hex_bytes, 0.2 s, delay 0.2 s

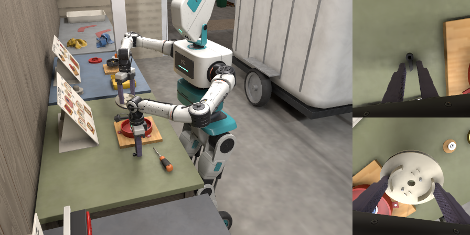R -281 764 1562, 0 100 -1, 45 1 89, 97. L -182 869 1185, 0 100 0, -30 0 95, 24. Base. Camera 1745, 0 50 87, 100 0 0

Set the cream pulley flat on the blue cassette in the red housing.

8008008008008008005348038007BF800800800D03800800800
